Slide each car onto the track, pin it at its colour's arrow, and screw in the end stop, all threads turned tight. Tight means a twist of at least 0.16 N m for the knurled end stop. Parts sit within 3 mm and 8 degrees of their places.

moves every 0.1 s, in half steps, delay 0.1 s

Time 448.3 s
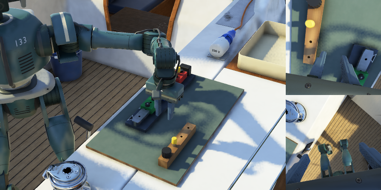C536 R383654476501600499404500471110e321616515 L511713515499600500415499552033e504685585

L529508421e482486424
L522510444e485490446
L513516466e491496469
L509512484
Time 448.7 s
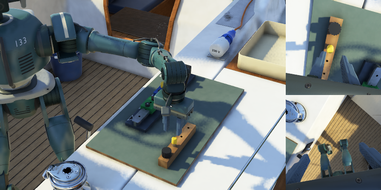C536 R383654476501600499404500471110e321616515 L516714499499600500415499552033e500684568

L505504495500500498500
hold
hold
L500510502
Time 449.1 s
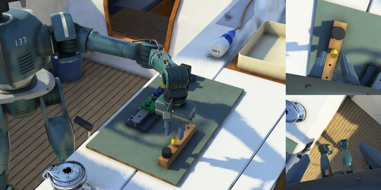C536 R383654476501600499404500471110e321616515 L517716497500600500415500552033e500684566

L500522502
L500530502
L500530502
L500524500
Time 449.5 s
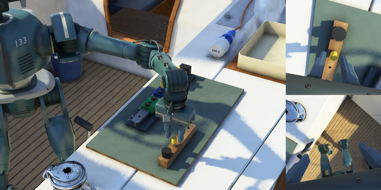C536 R383654476501600499404500471110e321616515 L517720497500600500415500552033e500686567

L500520500
L500512500
hold
hold
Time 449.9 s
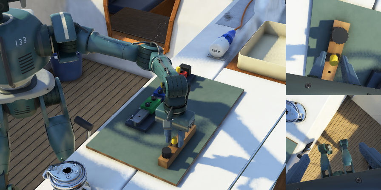C536 R383654476501600499404500471110e321616515 L517724497500600500415500552033e500687568

L500500500500500500475
hold
hold
hold
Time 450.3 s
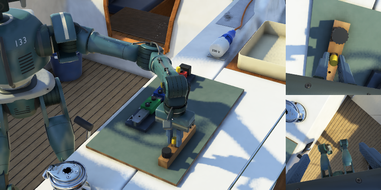C536 R383654476501600499404500471110e321616515 L517724497500600500415500552017e500687568

hold
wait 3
L500482500
L500462500
L499440502
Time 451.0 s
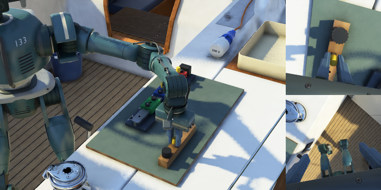C536 R383654476501600499404500471110e321616515 L517723497500600500415500552015e500687568

L494430512
L486440538e513472538
L477464567e521480573
L469484587
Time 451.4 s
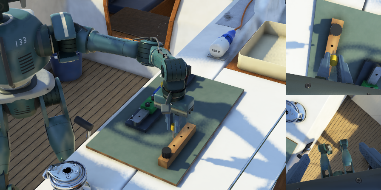C536 R383654476501600500404500471110e321616515 L516710500501600499415501552015e501682569

L464494595500500502500
L463498597
L462498599
L462500599
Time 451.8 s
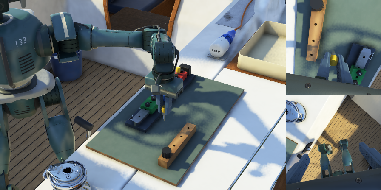C536 R383654476501600500404500471110e321616515 L509708519501600499415501552015e505681589

L463500599
L466502592
L470506581
L477512559
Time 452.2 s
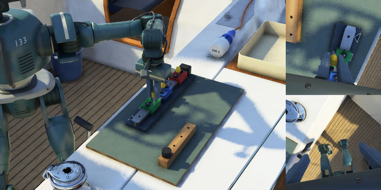C536 R383654476501600500404500471110e321616515 L501708540501600499415501552015e503677611

L486516536
L493512516
hold
hold
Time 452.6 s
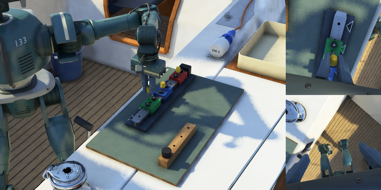C536 R383654476501600500404500471110e321616515 L498711548500600500415500552015e499675621

hold
L505506505
L511514510
L508518508
L503518503
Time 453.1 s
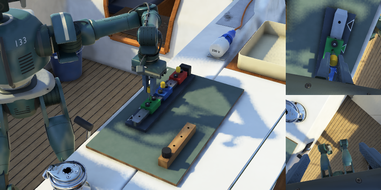C536 R383654476501600499404500471110e321616515 L499712549500600500415500552015e499674622

L500518500
L500516498
L500518498
L500522500
